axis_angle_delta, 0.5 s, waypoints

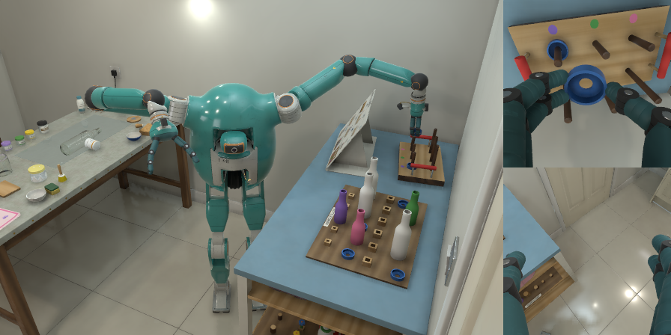R 532 -200 348, 71 27 -65, 35 -94 0, 126, tips 0 -75 146, 12 74 147, -12 74 147. L 77 804 203, -11 19 -98, -85 49 19, 37, tips 0 27 145, 12 -27 147, -12 -26 146. Base. Camera 1725 -22 1037, -86 5 -51, 7 100 -1

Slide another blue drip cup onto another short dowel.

right position: 0.0 0.0 0.1; rotation: -0.08 -0.99 -0.09 0.1; thumb: 0.0 0.0 0.0; index: 0.0 0.0 0.0; middle: 0.0 0.0 0.0
left position: -4.3 2.2 -0.9; rotation: 0.14 -0.19 0.97 38.3; gripper: 2.2; thumb: 0.0 -0.6 -0.1; index: 0.0 0.5 -0.1; middle: 0.0 0.4 -0.1
base: 0.0 0.0 0.0
